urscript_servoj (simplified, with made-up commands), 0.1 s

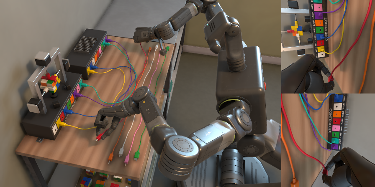R joints 143 58 -120 124 45 -80 32, 577 -331 63, 29 -71 -64, 93 38 0, 1, tips 15 35 124, 16 58 125, 6 44 69, -10 40 62, -21 40 56. L joints 145 54 -122 125 46 -82 37, 573 316 62, 27 71 -64, -94 35 0, 2, tips 15 -35 124, 16 -59 125, 6 -44 70, -10 -40 62, -21 -39 55. Torso joints 92. Base. Camera 275 922 930, 16 -69 -70, -97 -23 0
right: servoj([2.5018, 1.0133, -2.0902, 2.1716, 0.7811, -1.3926, 0.5516])
right: rq_move(252)
right: set_thumb([0.015, 0.035, 0.124])
right: set_index([0.016, 0.058, 0.125])
right: set_middle([0.006, 0.044, 0.069])
right: set_ring([-0.010, 0.040, 0.062])
right: set_little([-0.021, 0.040, 0.056])
left: servoj([2.5307, 0.9456, -2.1278, 2.1796, 0.8060, -1.4276, 0.6385])
left: rq_move(251)
left: set_thumb([0.015, -0.035, 0.124])
left: set_index([0.016, -0.059, 0.125])
left: set_middle([0.006, -0.044, 0.070])
left: set_ring([-0.010, -0.040, 0.062])
left: set_little([-0.021, -0.039, 0.055])
set_torso([0.092])
set_base([0.000, 0.000, 0.0000])

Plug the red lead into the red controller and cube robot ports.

right: servoj([2.5187, 0.9762, -2.0642, 2.0992, 0.8393, -1.1541, 0.3820])
right: rq_move(255)
right: set_thumb([0.016, 0.046, 0.121])
right: set_index([0.018, 0.047, 0.121])
right: set_middle([0.006, 0.044, 0.067])
right: set_ring([-0.010, 0.040, 0.059])
right: set_little([-0.021, 0.040, 0.054])
left: servoj([2.5443, 0.9872, -2.0952, 2.1105, 0.8349, -1.1669, 0.3993])
left: rq_move(255)
left: set_thumb([0.016, -0.043, 0.122])
left: set_index([0.017, -0.050, 0.123])
left: set_middle([0.006, -0.044, 0.067])
left: set_ring([-0.010, -0.040, 0.059])
left: set_little([-0.021, -0.039, 0.054])
set_base([0.000, 0.000, 0.0002])
